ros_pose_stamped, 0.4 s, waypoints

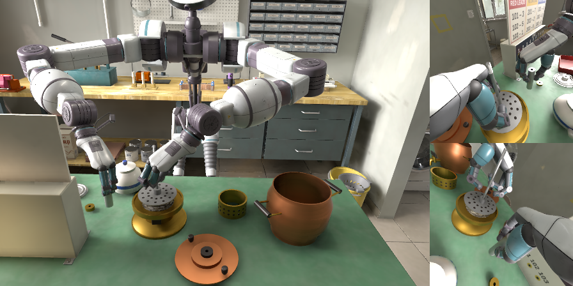R 726 -247 937, 0 0 -100, 82 57 0, 16, tips 22 38 153, 30 74 155, 6 75 154. L 749 -84 975, -22 -31 -93, -82 58 0, 21, tips 24 -30 134, 25 -87 135, 9 -55 93. Base. Camera 1518 78 1482, -90 2 -43, 1 100 2
right_pose: {position: {x: 0.7262, y: -0.2472, z: 0.9373}, orientation: {x: 0.465, y: 0.885, z: 0.001, w: 0.000}}
right_gripper: {position: 0.0155}
right_thumb: {thumb_x: 0.0222, thumb_y: 0.0383, thumb_z: 0.1530}
right_index: {index_x: 0.0301, index_y: 0.0739, index_z: 0.1547}
right_middle: {middle_x: 0.0061, middle_y: 0.0747, middle_z: 0.1544}
left_pose: {position: {x: 0.7486, y: -0.0840, z: 0.9748}, orientation: {x: 0.451, y: -0.871, z: 0.088, w: 0.171}}
left_gripper: {position: 0.0209}
left_thumb: {thumb_x: 0.0243, thumb_y: -0.0298, thumb_z: 0.1338}
left_index: {index_x: 0.0253, index_y: -0.0873, index_z: 0.1348}
left_middle: {middle_x: 0.0086, middle_y: -0.0549, middle_z: 0.0929}
base: {forward: 0.0000, left: 0.0000, turn_left: 0.000}

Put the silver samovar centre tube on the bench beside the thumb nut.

right_pose: {position: {x: 0.7257, y: -0.2520, z: 0.9128}, orientation: {x: 0.468, y: 0.883, z: 0.001, w: 0.001}}
right_gripper: {position: 0.0004}
right_thumb: {thumb_x: 0.0231, thumb_y: 0.0483, thumb_z: 0.1501}
right_index: {index_x: 0.0291, index_y: 0.0679, index_z: 0.1526}
right_middle: {middle_x: 0.0061, middle_y: 0.0697, middle_z: 0.1524}
left_pose: {position: {x: 0.7485, y: -0.0839, z: 0.9747}, orientation: {x: 0.451, y: -0.871, z: 0.088, w: 0.171}}
left_gripper: {position: 0.0211}
left_thumb: {thumb_x: 0.0249, thumb_y: -0.0294, thumb_z: 0.1330}
left_index: {index_x: 0.0253, index_y: -0.0874, index_z: 0.1347}
left_middle: {middle_x: 0.0086, middle_y: -0.0549, middle_z: 0.0930}
base: {forward: 0.0000, left: -0.0001, turn_left: 0.000}
